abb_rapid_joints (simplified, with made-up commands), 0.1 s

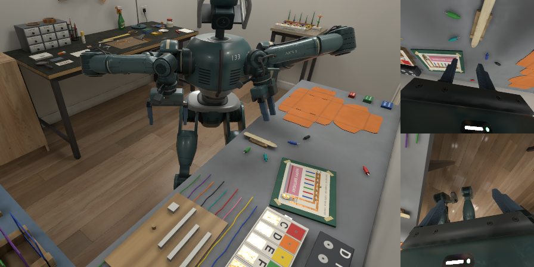R joints 106 55 -88 122 -74 98 -112, 364 -204 132, 0 0 -100, 0 -100 0, 110. L joints 128 36 -105 130 103 -96 -42, 348 167 152, 25 31 -92, -78 63 0, 45. Torso joints 265. Base. Camera 1166 -132 635, -82 5 -57, 4 100 3
T_ROB_R: MoveAbsJ [106.0,55.1,-88.1,122.2,-74.2,97.7,-111.7], v10, fine, tool0;
T_ROB_R: g_MoveTo 110.0;
T_ROB_L: MoveAbsJ [127.6,36.1,-105.2,129.9,102.9,-95.6,-41.6], v10, fine, tool0;
T_ROB_L: g_MoveTo 44.6;
Set_torso [265.1];
Set_base [0.0,0.0,0.0];

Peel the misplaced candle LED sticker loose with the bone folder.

T_ROB_L: MoveAbsJ [127.8,36.2,-105.0,130.7,103.3,-95.6,-41.0], v40, fine, tool0;
Set_base [-0.1,0.3,0.0];
